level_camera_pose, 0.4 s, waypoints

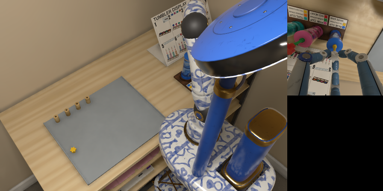R 222 987 1089, 0 100 1, -93 0 -37, 20, tips 0 -20 145, 14 9 144, -15 10 144. Base. Camera 2084, -1 79 62, 100 2 0
R556747522500600501407500463020t500500500i500500500m500500500 B500500500

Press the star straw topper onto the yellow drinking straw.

R555747522500600501407500463024t500497500i502500500m498500501
